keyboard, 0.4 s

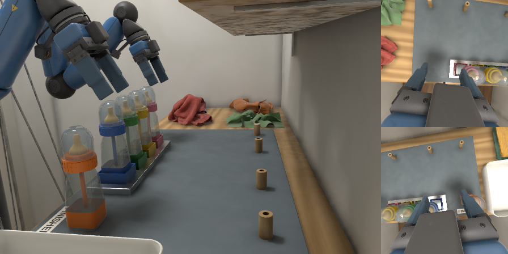R -151 66 608, 49 87 -6, -12 0 -99, 80. L -107 92 1020, 40 91 -12, -28 0 -96, 80. Base. Camera 306, -1 24 97, 100 5 0

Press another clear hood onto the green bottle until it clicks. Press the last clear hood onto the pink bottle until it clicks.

R> d2 s7 e1 L> a3 f11 w17 q5 j2
